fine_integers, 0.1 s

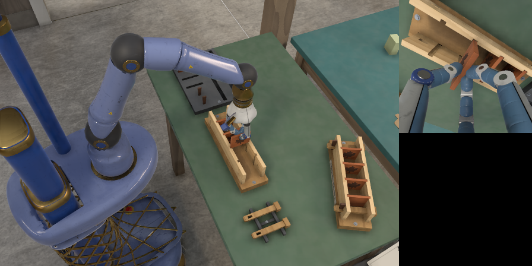R 434 -223 144, -1 -6 -100, 25 97 -6, 3, tips 0 -13 147, 5 6 144, -6 6 144. Base. Camera -102 -747 1153, 34 48 -81, 81 -59 -1
43439,-22266,14428,-3960,-31114,993,345,0,-1294,14688,543,566,14443,-612,575,14401,0,0,0

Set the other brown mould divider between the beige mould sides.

43445,-22266,14106,-3968,-31118,989,0,0,190,13895,-614,-380,13565,431,-274,13633,3,-13,0
